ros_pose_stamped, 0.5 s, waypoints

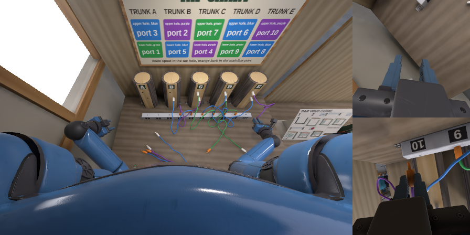R 486 -587 958, 86 -15 -50, 17 99 0, 14. L 373 381 1120, 49 1 -87, -74 -53 -42, 36. Base. Head 0 62. Camera 95 0 1738, 47 0 -88, 0 -100 0
right_pose: {position: {x: 0.4862, y: -0.5874, z: 0.9584}, orientation: {x: 0.075, y: 0.862, z: -0.041, w: 0.500}}
right_gripper: {position: 0.0143}
left_pose: {position: {x: 0.3727, y: 0.3814, z: 1.1195}, orientation: {x: -0.847, y: 0.469, z: -0.218, w: 0.126}}
left_gripper: {position: 0.0362}
base: {forward: 0.0000, left: 0.0000, turn_left: 0.000}
head: {pan: 0.000, tilt: 1.081}

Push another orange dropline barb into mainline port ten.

right_pose: {position: {x: 0.4992, y: -0.5845, z: 0.9579}, orientation: {x: 0.075, y: 0.862, z: -0.041, w: 0.500}}
right_gripper: {position: 0.0003}
left_pose: {position: {x: 0.3726, y: 0.3813, z: 1.1196}, orientation: {x: -0.847, y: 0.469, z: -0.218, w: 0.126}}
